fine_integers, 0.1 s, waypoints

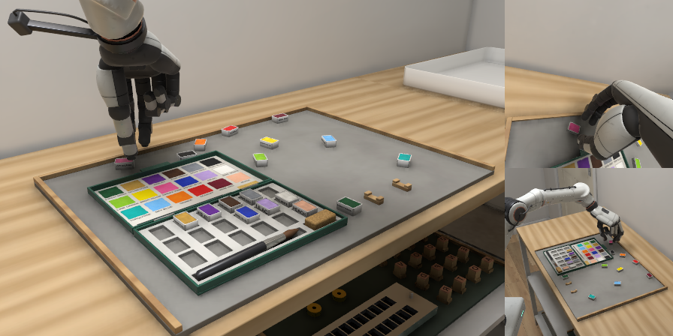R 596 509 55, 2 0 -100, 98 -18 2, 30, tips 21 41 176, 34 93 179, 9 92 178, -14 57 94, -30 56 84. Base. Camera -175 458 339, 90 -17 -41, -19 -98 -1
59572,50907,5541,23989,20057,213,3048,2088,4058,17642,3353,9257,17853,907,9216,17781,-1419,5712,9378,-3024,5581,8404,0,0,0

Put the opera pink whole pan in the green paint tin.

59558,51024,5616,24828,18979,185,2977,2099,4047,17645,3352,9249,17854,905,9220,17778,-1425,5689,9363,-3027,5632,8358,-17,26,-2
